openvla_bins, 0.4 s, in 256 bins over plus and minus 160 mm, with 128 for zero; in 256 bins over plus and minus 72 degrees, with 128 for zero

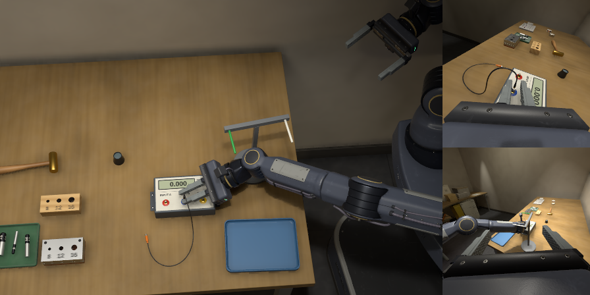R 360 -220 1529, -79 60 -9, -59 -72 37, 110. L -99 135 1694, -88 42 24, -32 -88 35, 17. Camera 2423, 1 -48 -88

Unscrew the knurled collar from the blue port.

127 129 128 128 128 128 255 127 129 128 121 145 156 39
